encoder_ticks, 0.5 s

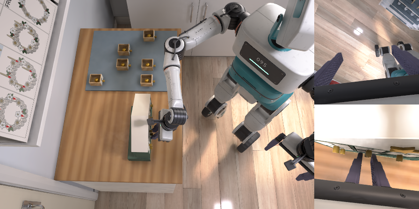R joints 90 11 -89 65 -112 93 -85, 623 -118 967, 28 -25 -93, -67 -74 0, 22. L joints -16 130 39 103 131 -96 35, 376 315 1184, 0 0 -100, 0 -100 0, 128. Torso joints 380. Base. Camera 801 175 2126, -23 -31 -92, -76 65 -3
3071,2177,1031,2789,770,3104,1080,22,1861,3523,2493,3222,3538,959,2445,128,380,0,0,2048

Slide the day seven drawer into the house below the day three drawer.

3068,2225,1032,2952,776,3146,1188,22,1861,3524,2494,3222,3538,959,2445,128,380,0,0,2048
